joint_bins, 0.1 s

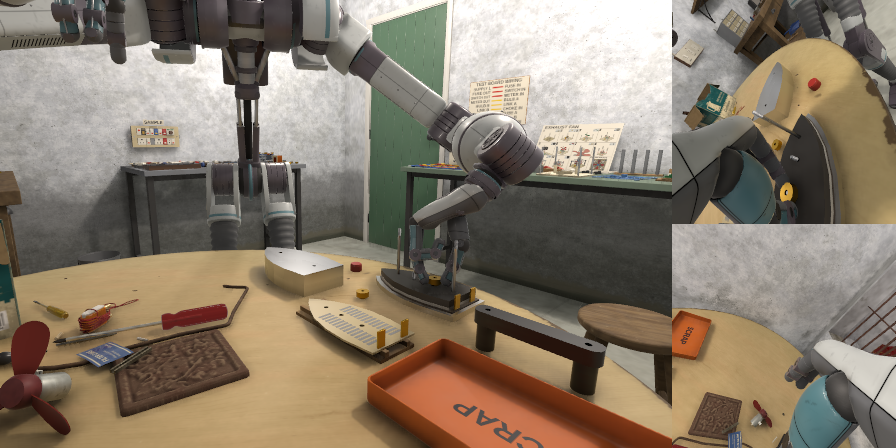R joints 81 58 -51 131 -127 93 -120, 615 -212 421, 0 0 -100, 100 0 0, 119, tips 21 -14 152, 30 130 154, 6 130 155. L joints 45 49 -37 89 94 -76 -111, 623 292 51, 29 -16 -94, 50 87 0, 7, tips 20 -38 153, 24 -76 155, 9 -54 88. Torso joints 503. Base. Camera 1235 -54 291, -95 25 -21, 25 97 0

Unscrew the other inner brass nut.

128 128 128 127 128 127 128 255 128 128 128 128 128 128 128 128 128 119 131 132 139 113 150 164 0 128 128 128 128 128 128 128 128 127 128 128 128 128
